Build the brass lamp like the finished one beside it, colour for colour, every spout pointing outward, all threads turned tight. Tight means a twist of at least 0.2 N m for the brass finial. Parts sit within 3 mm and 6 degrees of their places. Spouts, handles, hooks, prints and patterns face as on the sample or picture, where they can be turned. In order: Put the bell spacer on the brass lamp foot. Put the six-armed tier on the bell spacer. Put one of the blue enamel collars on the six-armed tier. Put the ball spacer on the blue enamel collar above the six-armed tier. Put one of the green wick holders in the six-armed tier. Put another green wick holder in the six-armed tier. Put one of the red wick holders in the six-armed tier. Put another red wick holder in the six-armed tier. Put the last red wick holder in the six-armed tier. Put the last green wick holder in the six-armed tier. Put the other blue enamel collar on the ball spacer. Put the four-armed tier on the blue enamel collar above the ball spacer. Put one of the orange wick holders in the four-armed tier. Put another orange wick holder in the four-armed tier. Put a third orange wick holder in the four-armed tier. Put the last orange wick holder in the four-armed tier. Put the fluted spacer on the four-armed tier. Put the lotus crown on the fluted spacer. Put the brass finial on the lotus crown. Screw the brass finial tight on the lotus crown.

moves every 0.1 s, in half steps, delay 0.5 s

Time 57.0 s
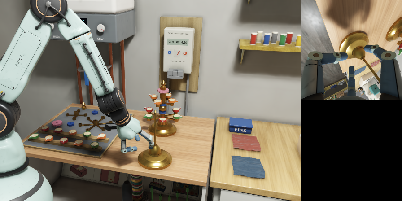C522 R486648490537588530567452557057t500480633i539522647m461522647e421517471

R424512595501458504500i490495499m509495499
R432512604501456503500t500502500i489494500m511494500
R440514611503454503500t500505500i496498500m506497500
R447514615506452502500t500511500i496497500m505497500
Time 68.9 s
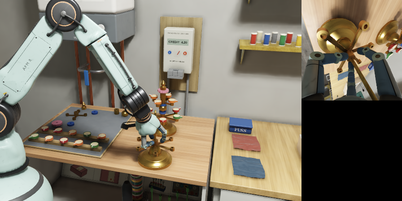C522 R501647499529586541550450570031t500482633i523511650m477512650e431524472

hold
R489486484
R475470466
R455454453497498501500i500501499m499501499
R445450450496496501500i501502498m498502498
R462468468i502503498m497504498
R485490489i501503498m498503498
Rm499502498
R502500501499500502500
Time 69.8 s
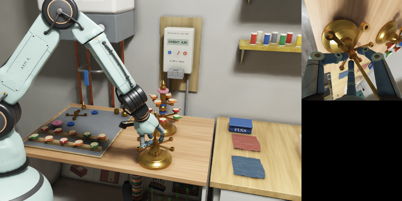C522 R499644496529586541550450570030t500482633i523511650m477511650e428521470

R500500500i501500499
hold
R492500504t500491504i509505495m492505495
R456498523496496501500t500489502i503502486m497502486
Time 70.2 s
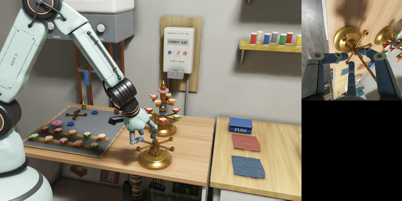C522 R491637489528587540549451572033t500482633i524513648m476514648e419515467

R415496545491492501500t500489499
R400504566489492503500t500495498i501501495m499500495
R407516576489492503500t500497501i499500502m501499502
R413522585488488504500t500493504i499499499m501499499
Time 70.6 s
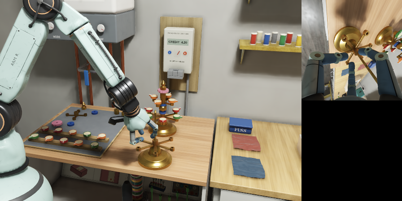C522 R491637489528587540550451572033t500482633i524514646m475514647e419515467

R415522585485486506500t500497499i498499497m502499497
R415522583485486506500t500502496
R415522585485486506500t500507495i497498497m503498497
R415522585483484507500t500502498i500500499m500500499
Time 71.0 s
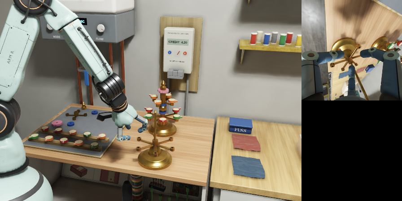C522 R476637497525590536547456576045t500471634i527516634m473516634e409511470

R414520587483484507500
R415520585484484509500
R415522585484484509500
R415522583485486508500
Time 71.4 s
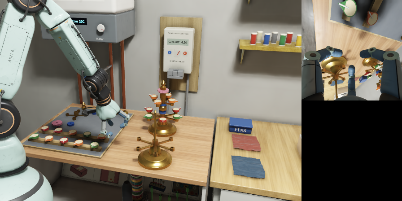C522 R457642515520594528541466585045t500468634i526515633m474515633e402511477

R415524585487486508500
R415524585489486509500
R415522585489488509500
R418522580491490508500
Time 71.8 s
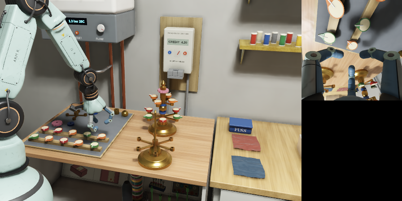C522 R438647533512598517531480593043t500470632i525515632m475514632e398514486

R421522577494492506500
R431518568496494505500
R443516557496494505500
R456512544497496503500
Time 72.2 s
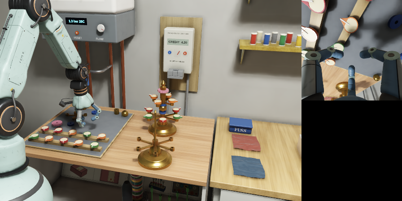C522 R419652551506600507522492597043t500470632i525515632m474515632e395520499

R468508532499498504500
R482504517499498502500
hold
hold
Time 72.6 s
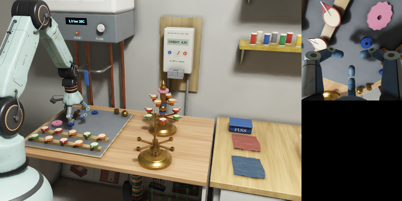C522 R402657567502600501516499599043t500470632i525515632m474515632e390528511

hold
hold
hold
hold
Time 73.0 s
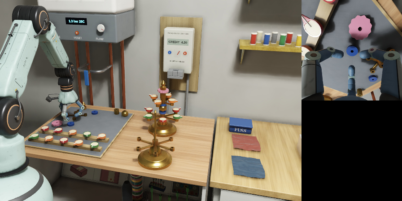C522 R395659574500600499513501599043t500470632i525515632m474515632e387533516

hold
R500518500
R500534500
R500538500
R500534500
R500526500
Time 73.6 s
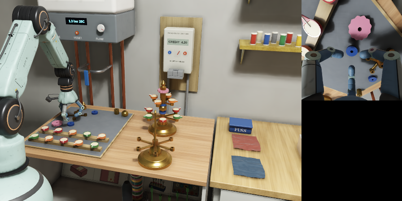C522 R395659574500600499513501599043t500470632i525515632m474515632e387533516

R500520500
R500512500502500501500
hold
hold
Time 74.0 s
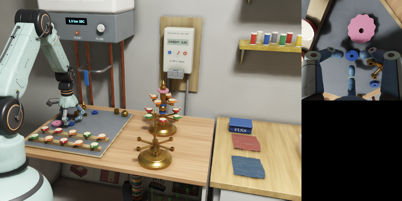C522 R395665574500600499513501599043t500470632i525515632m474515632e388536519

R500500500i498499499m502499499
Rt500502500i495497498m506497498
Rt500504498i492495496m508495496
Rt500506498i492495497m508495497
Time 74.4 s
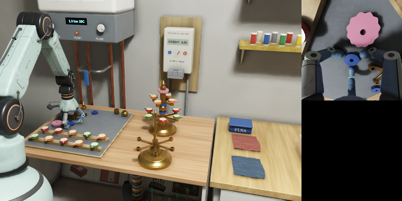C522 R395669574500600500513500599043t500470632i525515632m474514632e388538521

Rt500504500i499499502m501499502
Rt500499501i502502503m498502503
Rt500501500i499500501m501500501
R500500500t500503499i495497497m505498497
Rt500504498m506497497
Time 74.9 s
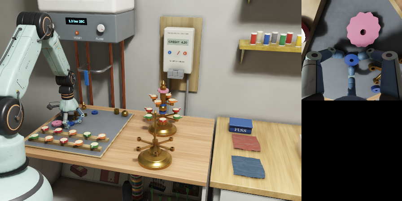C522 R395669574500600500513500599033t500473631i520512630m480511630e388538521

R500500500t500506498i493496497m507496497
hold
Ri494497498
hold
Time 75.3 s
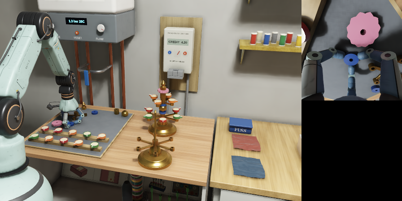C522 R395669574500600500513500599033t500474632i520512632m480512632e388538521

hold
R508482503
R521468507
R554472520
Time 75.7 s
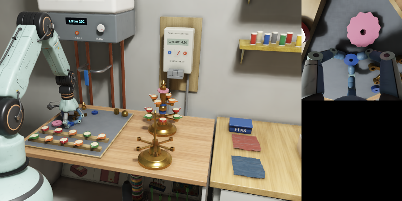C522 R395669574500600500513500599030t500475632i519511631m481511631e388538521

R589490532
R611506539
R623510543
R626502540
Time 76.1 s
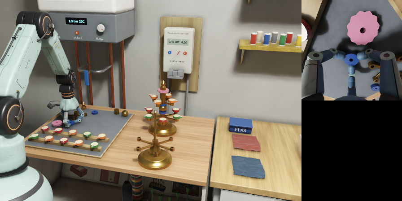C522 R396666575500600500513500599030t500475632i519511632m481511632e388538521

R624492539
R613480553
R595470568
R568464573
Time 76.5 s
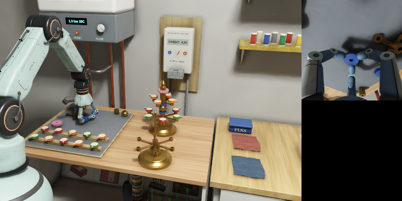C522 R415665582499600500513501599030t500475632i519511632m481511632e396541522

R543466573
R526472561
R516478547
R506486527
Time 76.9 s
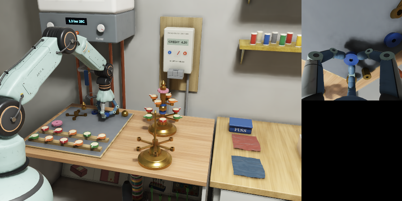C522 R441662592499600500513501599030t500475632i519511632m481511632e408553525

hold
hold
hold
hold
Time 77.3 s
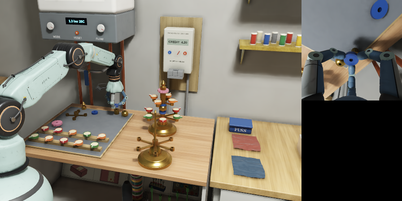C522 R449655606499600499513501599030t500475632i519511632m481511632e413569531

hold
hold
R501518503
R503536503497500501500
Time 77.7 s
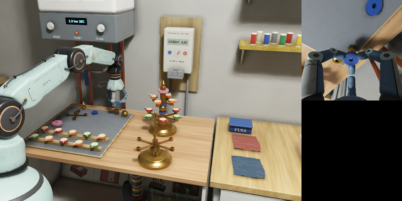C522 R449654609499600500513500599030t500475632i519511632m481511632e414574532

R503538503
R502528501
R500514500
hold
hold
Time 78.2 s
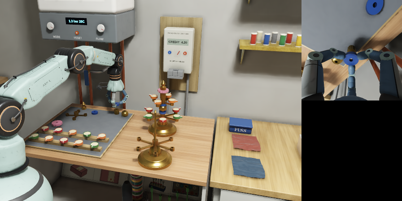C522 R450657609499600500513500599030t500475632i519511632m481511632e414575532

R500500500t500504498i495498498m504497498
Rt500501499i498499499m501499499
Rt500499500i501500500m499500500
Rt500497500i503501500m498502500
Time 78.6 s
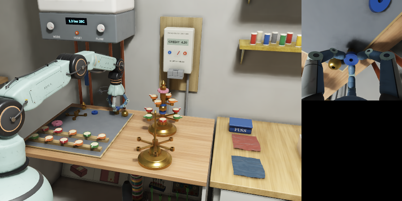C522 R450662609499600499513501599030t500475632i519511632m481511632e415580533

Rt500496500i503502500m497502500
Rt500497500
Rt500499500i502501500m497501500
hold
Ri502501501m498501501
